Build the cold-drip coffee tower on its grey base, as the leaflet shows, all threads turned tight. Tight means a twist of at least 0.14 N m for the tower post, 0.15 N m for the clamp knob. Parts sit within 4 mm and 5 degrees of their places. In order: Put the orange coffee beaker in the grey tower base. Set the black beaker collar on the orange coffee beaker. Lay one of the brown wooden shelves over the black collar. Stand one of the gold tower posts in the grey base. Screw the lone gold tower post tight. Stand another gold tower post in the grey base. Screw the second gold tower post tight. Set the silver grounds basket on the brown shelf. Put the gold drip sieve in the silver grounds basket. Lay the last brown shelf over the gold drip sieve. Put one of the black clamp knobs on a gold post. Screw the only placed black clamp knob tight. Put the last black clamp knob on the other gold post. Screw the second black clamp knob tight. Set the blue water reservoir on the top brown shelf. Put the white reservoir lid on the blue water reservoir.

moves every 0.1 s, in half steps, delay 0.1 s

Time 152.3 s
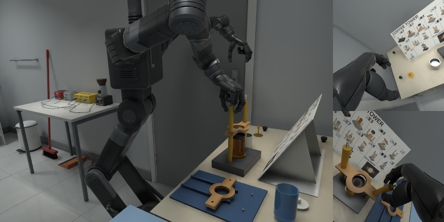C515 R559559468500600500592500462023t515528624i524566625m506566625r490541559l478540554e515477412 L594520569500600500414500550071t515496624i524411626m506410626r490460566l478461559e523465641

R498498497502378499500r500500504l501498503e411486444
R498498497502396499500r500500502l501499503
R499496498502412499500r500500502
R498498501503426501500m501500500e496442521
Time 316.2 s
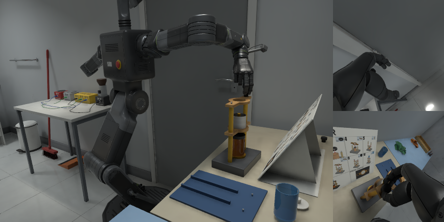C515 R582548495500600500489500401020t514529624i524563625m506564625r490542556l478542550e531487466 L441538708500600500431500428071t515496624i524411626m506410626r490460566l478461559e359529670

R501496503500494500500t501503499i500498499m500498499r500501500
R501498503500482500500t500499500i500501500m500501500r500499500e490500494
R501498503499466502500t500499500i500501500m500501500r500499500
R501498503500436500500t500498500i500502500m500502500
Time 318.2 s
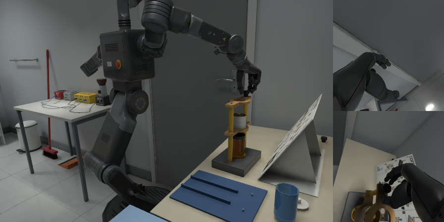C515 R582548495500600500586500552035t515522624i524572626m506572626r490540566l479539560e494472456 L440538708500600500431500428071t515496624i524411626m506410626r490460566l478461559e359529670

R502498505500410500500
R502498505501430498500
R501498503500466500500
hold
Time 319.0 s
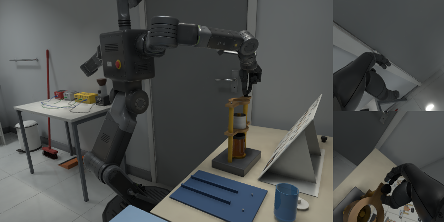C515 R582547495500600500551500586035t515522624i524572626m506572626r490540566l479539560e499487454 L440538708500600500431500428071t515496624i524411626m506410626r490460566l478461559e359529670

Rt500505500i500494500m500495500
hold
Rt500505500i499494500m500495500
R499500502500502500500t500504500i499494500m500495500
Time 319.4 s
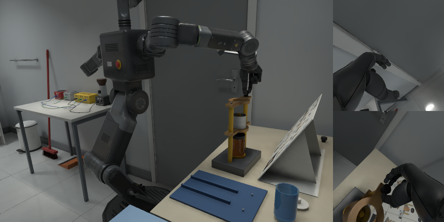C515 R582547495500600500551500586026t515526624i524566626m506567626r490540566l479539560e499487454 L441538708500600500431500428071t515496624i524411626m506410626r490460566l478461559e359529671

Rt500499500i500494500m500495500
R501500503500506500500i500499500m500494500
R502498501499524502500t501510498i499495498m500496498r500500499l500500499
R500498500498544499500t503522494i498491497m500493496r500500497l500500497
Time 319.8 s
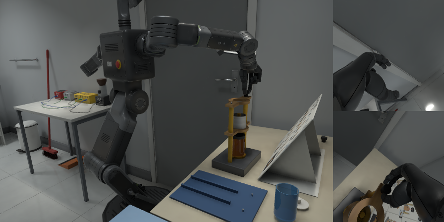C515 R582548496500600500553500585023t514525624i524563626m506563626r490540566l479539560e499487454 L441538708500600500431500428071t515496624i524411626m506410626r490460566l478461559e359529671

R500500500498562499500t504530490i498488496m500489494
R500500500498570499500t503523492i498489496m500490495r500500497l501500497
R502498501500574500500t503524491i498487495m499488494r500500497
R502498501500570500500t503525491i498486495m499487494l501501498
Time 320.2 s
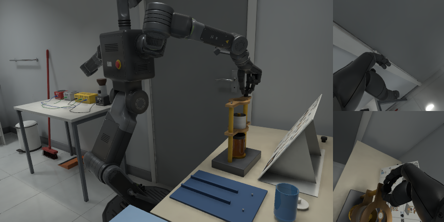C515 R582548495500600499582501557019t515529624i524563626m507564625r490540562l479539556e495478455 L440538708500600500431500428071t515496624i524411626m506410626r490460566l478461559e359529670

R501498503500562500500r500500497l500500498e512416533
R501498503500558500500l500500498e511452522
R501500503500556500500r500501497l500500498
R499500502500564500500
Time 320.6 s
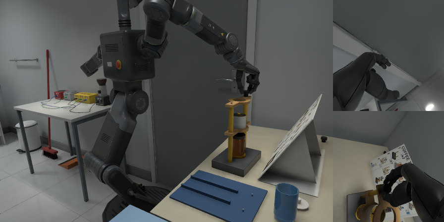C515 R582548495500600500598501520019t515529624i524562625m506564625r491540559l479540554e496463460 L441538709500600500431500428071t515496624i524411626m506410626r490460566l478461559e359529671

R501500503500578500500
R501498503500592500500r499501499l500501499
R501498503500608500500
R501498503498612499500e585548503
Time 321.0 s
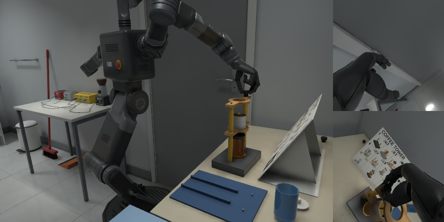C515 R582548495500600500595500468019t515530624i524563625m506564625r490541557l479540552e500466459 L440538708500600500431500428071t515496624i524411626m506410626r490460566l478461559e359529671

R501498503498600499500r500501499l500501499
R501498503498580499500
R499498502499566502500
R499498502499562502500
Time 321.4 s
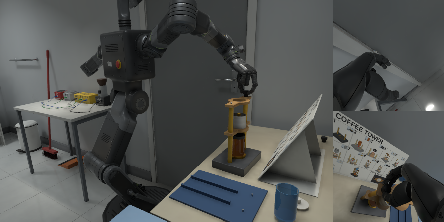C515 R582548495501600500560499420019t513530624i524562625m506564625r490542556l478542551e514474460 L441538708500600500431500428071t515496624i524411626m506410626r490460566l478461559e359529671

R499498502499562502500
R499498502499562502500t507524491m499486494r500501500
R497498501499562502500
R497498501499562502500
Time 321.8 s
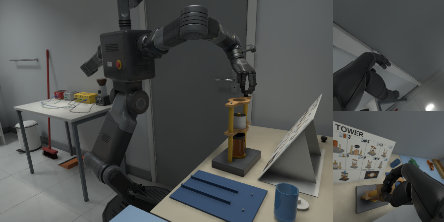C515 R582548495500600500524500403019t511530624i524562625m506564625r490543556l478542551e524480463 L441538708500600500431500428071t515496624i524411626m506410626r490460566l478461559e359530670

R497498501500562500500t510525491
R498498504500558500500
R497498503500538500500
R497498503501518503500
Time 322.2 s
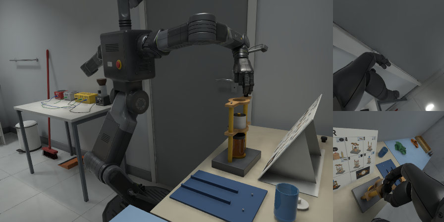C515 R582548495501600499485500401018t511530624i525561625m506565625r490543556l478542551e531486466 L441538708500600500431500428071t515496624i524411626m506410626r490460566l478461559e359530670

Rt512525491
hold
R497498503500500500500
R497498503500498500500t507513497i498494498m500493498
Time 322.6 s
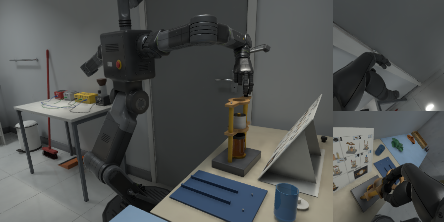C515 R582548495500600500481500402018t511530624i525561625m506565625r490543556l478542551e533487467 L441538708500600500431500428071t515496624i524411626m506410626r490460566l478461559e359530670

Rt499500500i500499500m500499500
R497498503500488500500t500499500i500501500m500501500
R498498504500476500500t500499500i500502500m500502500
R498498504500450500500t500499500i500502500m500502500
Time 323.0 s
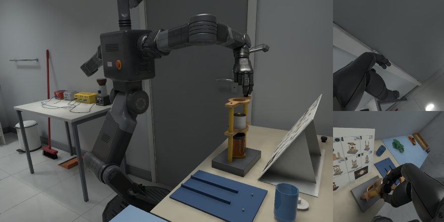C515 R582548495500600499486500401022t510527624i525563626m506566626r490543556l478542551e532486467 L441538708500600500431500428071t515496624i524411626m506410626r490460566l478461559e359530670

R501498503502418501500t500498500i500502500m500503500e447462476
R501498503500394500500t502494500i499508500m500505500r500498503l500499503
R501498503500382500500t503495500r500497504
R499498502500380500500t503497500i499505500r500498506l501498506
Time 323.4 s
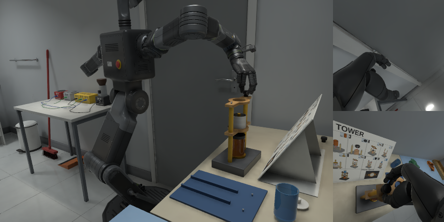C515 R582548495500600500539500408031t511524624i525569626m506570626r490542558l478541553e524480463 L441538708500600500431500428071t515496624i524411626m506410626r490460566l478461559e359529670

R499498502500380500500t503499501i499501500r500499505
R501498503500404500500r500500504l500500503e409464484
R501498503501444498500t501500500l500500502
Rr500500502
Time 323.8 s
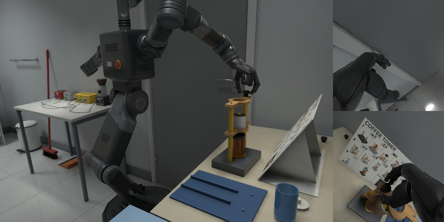C515 R581548495499600500589500454035t515522625i524572626m506572626r490540564l478540558e506470459 L440538708500600500431500428071t515496624i524411626m506410626r490460566l478461559e359529670

R504498502
R504498502500500500500l500500501
hold
Rt500503500i500497500m500496500
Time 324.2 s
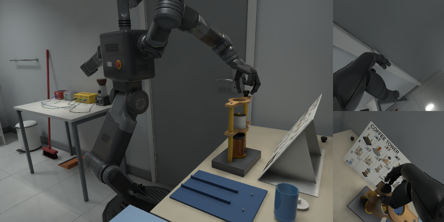C515 R582548496500600500591500458035t515522624i524572626m506572626r490540566l478539559e503469459 L441538709500600500431500428071t515496624i524411626m506410626r490460566l478461559e359529671

Rt500505500i500494500m500494500
Ri500494500m500494500
Rt500504500i500494500m500494500
R501500503500502500500t500504500i500494500m500494500
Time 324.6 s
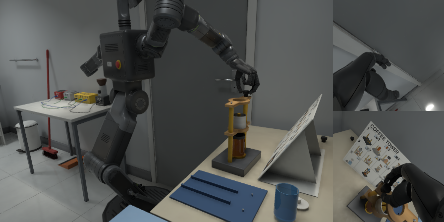C515 R582547495500600500590500457025t515526624i524566626m506566626r490540566l478539559e503469459 L440538708500600500431500428071t515496624i524411626m506410626r490460566l478461559e359529671

R501500503t500504500i500499499m500500499
R501500503500504500500t501505499i499497499m500496498
R501500503500514500500t502515495i499492497m499491496r500500498l501500498
R501498503500528500500t503524492i498486496m499486495r500500497
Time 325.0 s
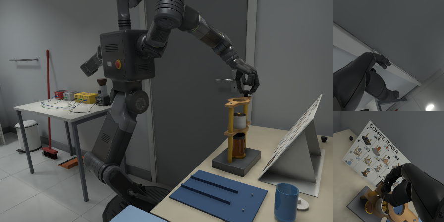C515 R582548495500600500590500456022t515528624i524564625m507565626r490540566l478539559e504469459 L440538708500600500431500428071t515496624i524411626m506410626r490460566l478461559e359529671

R501498503500542500500t503525490i498486495m499486494l501500497
R501498503499550502500t504525491i498486496m500486494r500500497
R501498503499556502500t506525491r500500497l500500498
R499498502499558502500m499485494r500500497l500500498
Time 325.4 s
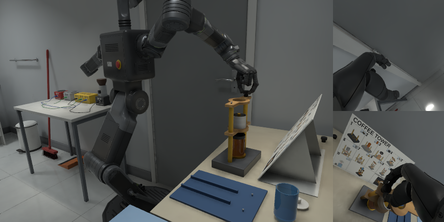C515 R582548495500600500574500433018t511529624i525561625m507564625r490540562l479539556e509472459 L441538708500600500431500428071t515496624i524411626m506410626r490460566l478461559e359529671

R499498502500558500500t510526491i497489496r500500497l500500498
R497500501500556500500
R497498501500558500500t514525491m499484493r500501498l500501498
R497498501499558502500
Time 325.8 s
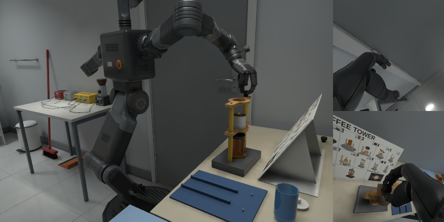C515 R582548496501600500545500411017t507531623i525560625m506565626r491540559l479540554e519476462 L441538708500600500431500428071t515496624i524411626m506410626r490460566l478461559e359529670

R497498501499558502500t516525491m499483493r499501498l500501498
R497498501499558502500
R495498502499558502500t518525491i496489496r500501499l500501499
R498498504500556500500
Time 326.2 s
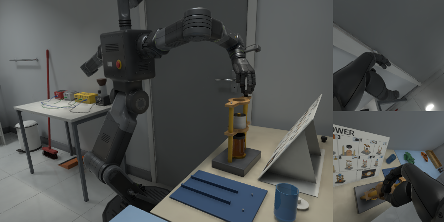C515 R582547495500600500509500400017t507531623i525561625m506563626r490541557l478541552e527482464 L441538708500600500431500428071t515496624i524411626m506410626r490460566l478461559e359529670

R500500504500538500500t519526490i496487495m499486493r500502499l500501499
Ri496485494m499490495
R507498505502504501500
R507498503
